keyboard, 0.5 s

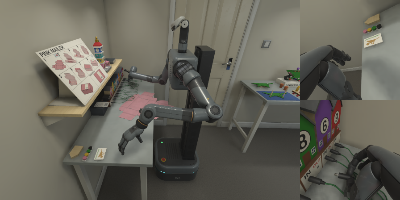R -264 703 1643, -39 92 1, 8 2 100, 0, tips 17 33 108, 25 54 109, 6 45 63, -14 43 56. L -105 625 568, 1 100 -1, 89 0 46, 96, tips 17 13 122, 29 -106 123, 6 -107 125, -18 -107 121. Base. Camera 743, 0 51 86, 100 0 0

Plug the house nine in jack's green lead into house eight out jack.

R> a18 f12 w4 e2 thumb 0 -2 1 index 1 2 2
